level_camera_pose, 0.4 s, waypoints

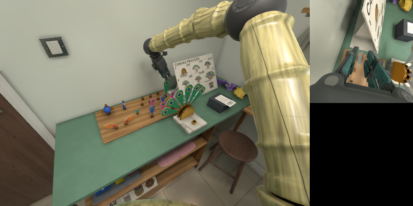R 77 394 797, 43 87 25, 50 0 -86, 26. Base. Head 0 39. Camera 597, 0 63 78, 100 0 0
R519598449543587525550500414026 B500500500 E500500

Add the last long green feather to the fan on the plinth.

R520609449
